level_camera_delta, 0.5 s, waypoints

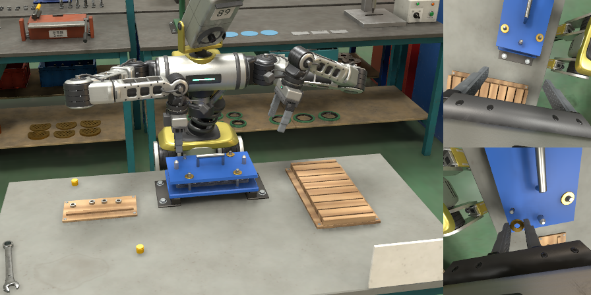R -133 861 1699, -1 100 0, 18 0 -98, 27. L 176 768 1699, -31 95 -6, -17 0 99, 110. Base. Camera 1002, 0 45 89, 100 -1 0

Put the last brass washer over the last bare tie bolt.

R518511511500500499473 L500500500 B500500500
